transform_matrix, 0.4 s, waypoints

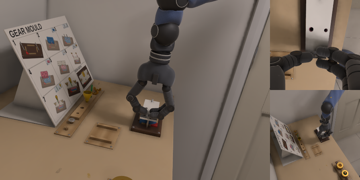R 728 -296 877, 0 0 -100, -92 -39 0, 6, tips 0 -16 160, 15 11 160, -15 13 160. Base. Camera 438 355 1243, 44 -81 -38, -84 -52 16
matrix: 0.393 -0.919 0.000 0.728 -0.919 -0.393 -0.001 -0.296 0.001 0.001 -1.000 0.877; gripper: 0.006; thumb: 0.000 -0.016 0.160; index: 0.015 0.011 0.160; middle: -0.015 0.013 0.160
base: 0.000 0.000 0.000

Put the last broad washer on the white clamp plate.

matrix: 0.393 -0.919 -0.001 0.729 -0.919 -0.393 -0.001 -0.295 0.001 0.001 -1.000 0.888; gripper: 0.022; thumb: 0.000 -0.023 0.159; index: 0.015 0.022 0.160; middle: -0.015 0.021 0.160
